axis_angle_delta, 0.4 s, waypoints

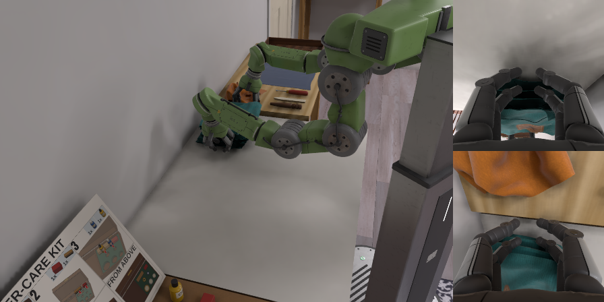R 725 72 47, 24 19 -95, -74 -60 -31, 26, tips 18 -21 147, 18 21 146, -18 21 146, -18 -21 147. L 541 310 38, 22 -30 -93, 78 63 -2, 22, tips 18 19 147, 18 -19 147, -18 -19 147, -18 19 147. Base. Camera -579 984 916, 70 -43 -57, -56 -83 -5

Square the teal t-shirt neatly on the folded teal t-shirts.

right position: 0.0 0.3 0.0; rotation: -0.12 0.15 -0.98 0.5; index: 0.0 0.0 0.0; middle: 0.0 -0.2 0.0; ring: 0.0 0.0 0.0
left position: 0.3 0.0 0.0; rotation: -0.25 -0.67 -0.69 0.4; gripper: 2.2; thumb: 0.0 0.0 0.0; index: 0.0 0.0 0.0; middle: 0.0 0.0 0.0; ring: 0.0 0.0 0.0
base: 0.0 0.0 0.0
